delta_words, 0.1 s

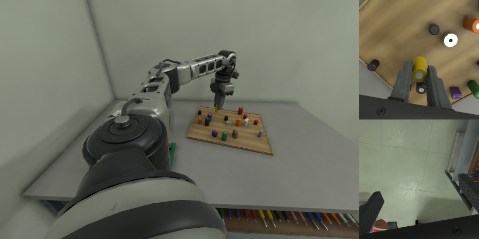R 358 33 -179, 0 100 0, -31 0 95, 110. L 185 313 596, 0 100 0, 36 0 -93, 21. Base. Head 72 33. Camera 407, 0 55 84, 100 0 0

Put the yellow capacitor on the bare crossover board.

R right 0 L left 31 up 12 near 1 tipaway 0 close 20 B500500500
